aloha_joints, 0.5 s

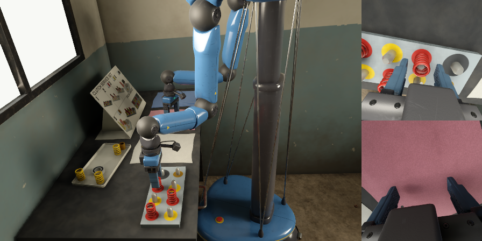R joints -36 4 97 0 -101 36, 390 10 830, 0 0 -100, 0 -100 0, 94. L joints 74 -2 110 0 -108 -53, 170 542 864, 0 0 -100, 37 -93 0, 52. Torso joints 725. Base. Camera -333 1206 1545, 43 -77 -48, -89 -44 -9
[1.300, -0.035, 1.919, -0.001, -1.882, -0.921, 0.56, -0.630, 0.075, 1.687, 0.000, -1.762, 0.630, 1.00, 0.725, 0.000, 0.000, 0.000]

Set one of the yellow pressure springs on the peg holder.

[1.139, 0.070, 1.901, -0.002, -1.971, -0.760, 0.56, -0.629, 0.076, 1.686, 0.000, -1.762, 0.629, 1.00, 0.725, 0.000, 0.000, 0.000]
